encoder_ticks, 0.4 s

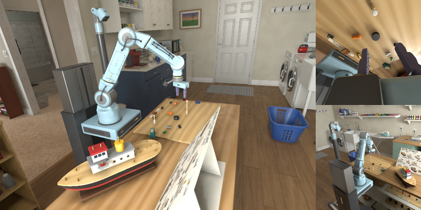R joints -13 24 15 106 -23 59 -49, 493 192 1008, 0 1 -100, 90 -44 0, 53. Torso joints 506. Base. Camera 840 -836 1390, -40 83 -39, 91 41 -6
1905,2321,2216,3250,1786,2724,1490,53,506,0,0,2048

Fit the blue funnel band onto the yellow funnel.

1793,2430,2219,3122,1751,2748,1582,53,506,0,0,2048
